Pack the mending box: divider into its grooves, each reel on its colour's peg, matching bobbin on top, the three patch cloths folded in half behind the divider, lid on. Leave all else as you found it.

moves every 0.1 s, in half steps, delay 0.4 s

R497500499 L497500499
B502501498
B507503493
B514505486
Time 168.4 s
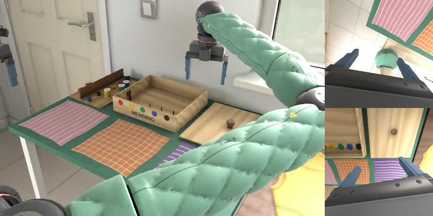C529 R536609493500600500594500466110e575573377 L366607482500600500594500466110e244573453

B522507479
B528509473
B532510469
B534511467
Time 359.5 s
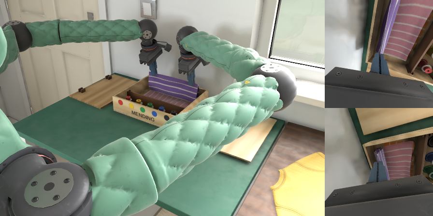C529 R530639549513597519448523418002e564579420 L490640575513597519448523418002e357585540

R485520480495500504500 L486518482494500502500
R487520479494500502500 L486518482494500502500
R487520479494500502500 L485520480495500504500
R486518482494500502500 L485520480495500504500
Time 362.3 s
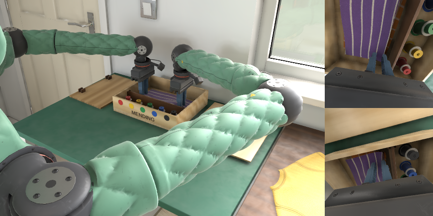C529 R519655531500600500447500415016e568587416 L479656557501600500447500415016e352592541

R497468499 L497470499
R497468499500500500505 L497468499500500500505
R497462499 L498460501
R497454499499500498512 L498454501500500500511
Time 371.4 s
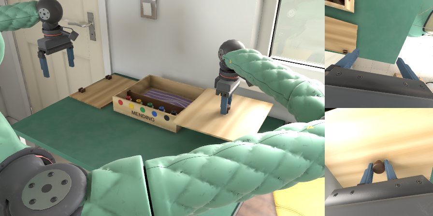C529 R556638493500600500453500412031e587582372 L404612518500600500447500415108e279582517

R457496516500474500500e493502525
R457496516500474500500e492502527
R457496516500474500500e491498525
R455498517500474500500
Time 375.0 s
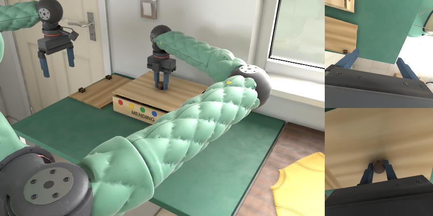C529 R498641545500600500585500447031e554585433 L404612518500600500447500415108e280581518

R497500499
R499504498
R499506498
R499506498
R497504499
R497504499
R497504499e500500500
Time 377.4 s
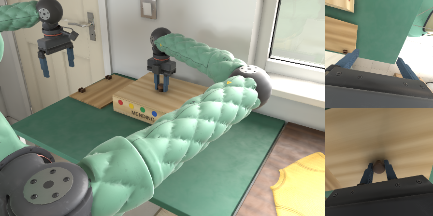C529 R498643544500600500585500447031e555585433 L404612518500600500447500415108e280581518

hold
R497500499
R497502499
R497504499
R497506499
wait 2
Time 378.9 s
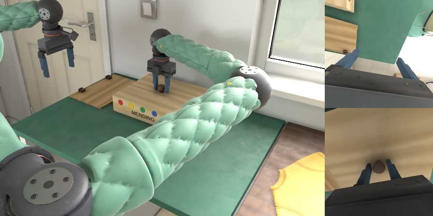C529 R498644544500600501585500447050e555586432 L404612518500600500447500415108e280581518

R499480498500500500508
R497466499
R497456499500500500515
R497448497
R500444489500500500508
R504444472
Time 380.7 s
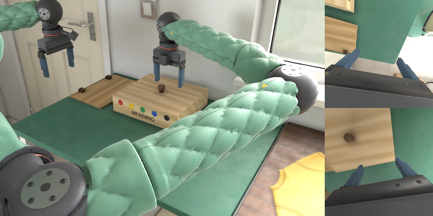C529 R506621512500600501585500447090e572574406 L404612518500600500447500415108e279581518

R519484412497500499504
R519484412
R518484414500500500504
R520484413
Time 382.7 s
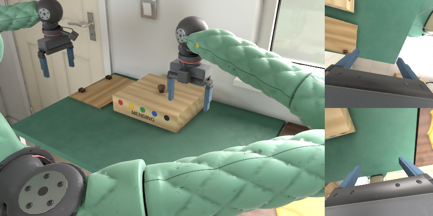C529 R520612457500600500585500447109e588574355 L404612518500600500447500415108e279582518

hold
hold
hold
hold
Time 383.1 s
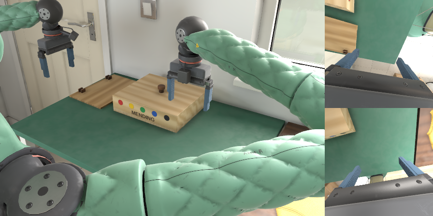C529 R520612457500600500585500447109e588574355 L404612518500600500447500415108e279582518

done
